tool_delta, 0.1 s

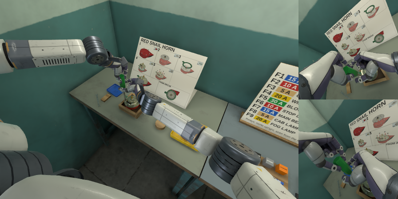R -131 480 530, -89 31 34, 36 0 93, 23, tips 15 20 124, 15 73 125, 6 43 74, -10 40 66, -21 40 59. L -130 439 532, -1 100 0, -42 0 -91, 12, tips 16 -28 124, 16 -64 125, 7 -45 62, -10 -43 56, -22 -42 51. Base. Head 24 48. Camera 645, 0 74 67, 100 0 0

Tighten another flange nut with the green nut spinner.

R500500500500500500499t500500500i500500500m500500500r500500500l500500500 L499501500499500538488t501488496i502512496m500501501r500500500l500500500 B500500500 E499500
